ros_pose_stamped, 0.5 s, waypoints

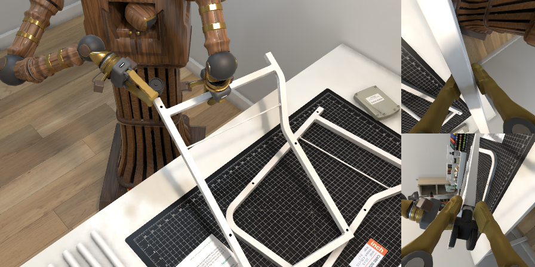R 446 89 1017, 47 80 -37, -33 -23 -92, 20. L 393 250 976, -40 -11 -91, -76 -52 39, 9. Camera 1299 252 1878, -65 -2 -76, -5 100 1
right_pose: {position: {x: 0.4461, y: 0.0888, z: 1.0168}, orientation: {x: -0.778, y: 0.284, z: -0.103, w: 0.551}}
right_gripper: {position: 0.0203}
left_pose: {position: {x: 0.3927, y: 0.2495, z: 0.9759}, orientation: {x: 0.859, y: -0.466, z: -0.152, w: 0.146}}
left_gripper: {position: 0.0090}

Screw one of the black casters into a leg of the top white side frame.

right_pose: {position: {x: 0.4421, y: 0.0891, z: 1.0102}, orientation: {x: -0.589, y: 0.480, z: 0.024, w: 0.650}}
right_gripper: {position: 0.0073}
left_pose: {position: {x: 0.3926, y: 0.2496, z: 0.9777}, orientation: {x: 0.859, y: -0.467, z: -0.152, w: 0.146}}
left_gripper: {position: 0.0000}
